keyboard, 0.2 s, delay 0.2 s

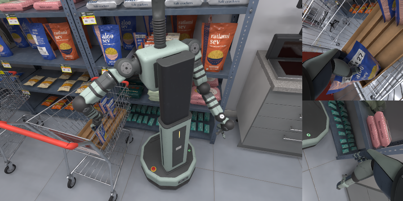R 454 1067 768, 20 97 -11, -15 14 98, 81, tips 13 -10 103, 18 89 104, 3 90 105, -11 90 102. L -495 1002 810, 17 98 -6, 93 -18 -31, 6, tips 13 -30 104, 18 -49 105, 3 -50 105, -11 -45 102. Base. Camera 1631, -5 67 74, 100 8 0

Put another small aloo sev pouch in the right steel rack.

L> r23 x6
